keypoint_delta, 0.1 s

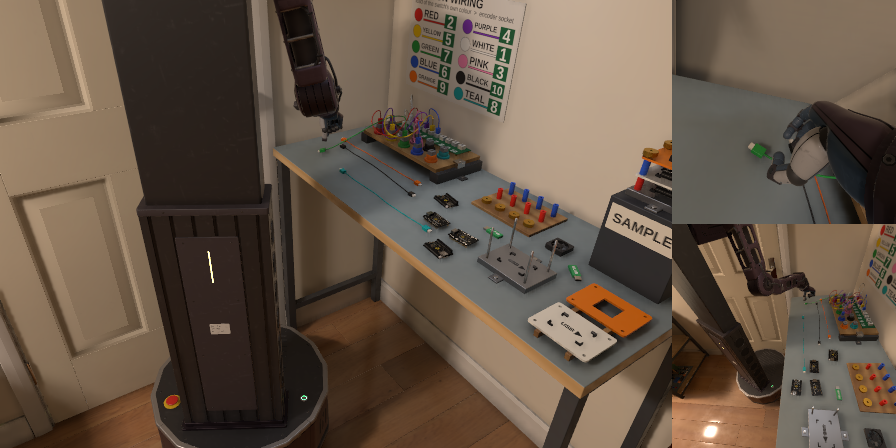R -23 602 1453, 0 100 0, 17 0 99, 12, tips 15 22 91, 15 57 92, 5 36 62, -8 34 55, -18 33 50. Base. Camera 1446, 0 53 85, 100 -1 0

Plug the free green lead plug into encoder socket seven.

R496518501500501497501501505t500500500i500500500m500500500r500500500l501500499
